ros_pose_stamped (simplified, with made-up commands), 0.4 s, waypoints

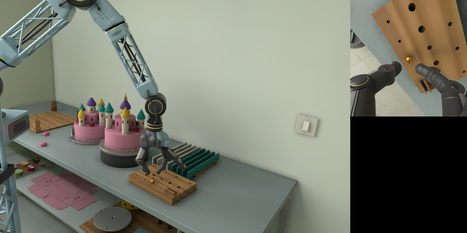R 149 -623 100, 0 0 -100, 36 -93 0, 25, tips 0 -25 176, 30 124 157, 0 23 178, -30 125 157. Base. Camera -906 -706 658, 96 1 -29, 3 -100 6
pose: {position: {x: 0.1490, y: -0.6231, z: 0.0998}, orientation: {x: 0.983, y: 0.182, z: 0.001, w: 0.002}}
gripper: {position: 0.0250}
thumb: {thumb_x: 0.0000, thumb_y: -0.0252, thumb_z: 0.1761}
index: {index_x: 0.0303, index_y: 0.1245, index_z: 0.1568}
middle: {middle_x: 0.0000, middle_y: 0.0231, middle_z: 0.1778}
ring: {ring_x: -0.0303, ring_y: 0.1246, ring_z: 0.1571}
base: {forward: 0.0000, left: 0.0000, turn_left: 0.000}

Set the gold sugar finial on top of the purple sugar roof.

pose: {position: {x: 0.1496, y: -0.6264, z: 0.0690}, orientation: {x: 0.983, y: 0.182, z: 0.001, w: 0.002}}
gripper: {position: 0.0254}
thumb: {thumb_x: 0.0000, thumb_y: -0.0243, thumb_z: 0.1761}
index: {index_x: 0.0303, index_y: 0.1246, index_z: 0.1567}
middle: {middle_x: 0.0000, middle_y: 0.0235, middle_z: 0.1779}
ring: {ring_x: -0.0303, ring_y: 0.1251, ring_z: 0.1568}
